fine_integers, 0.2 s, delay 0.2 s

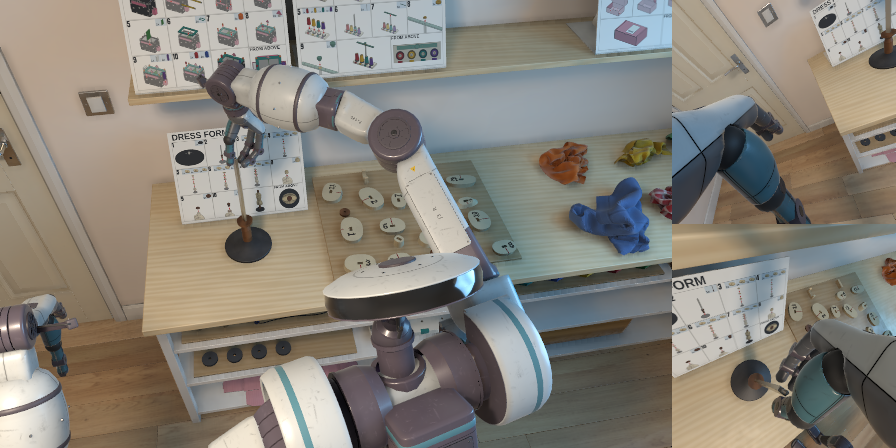R 878 94 1159, -17 42 -89, 30 -84 -45, 20, tips 20 36 153, 30 78 155, 6 75 153. L 503 597 1106, 0 0 -100, -100 0 0, 119, tips 22 14 152, 30 -130 154, 6 -130 154. Base. Camera -305 301 2150, 63 -27 -73, -38 -92 1
87760,9364,115924,-26423,-4691,1296,2027,2017,3597,15283,3034,7842,15464,608,7487,15337,50273,59673,110569,22191,-22224,54,11900,2153,1369,15189,2990,-12969,15357,580,-13019,15447,0,0,0

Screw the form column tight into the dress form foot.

88225,9373,115947,-22697,-15240,3756,2383,2092,3614,15286,3033,7986,15472,611,7898,15424,50289,59676,110583,22193,-22225,45,11900,2153,1369,15189,2990,-12969,15357,580,-13019,15447,-2,2,5
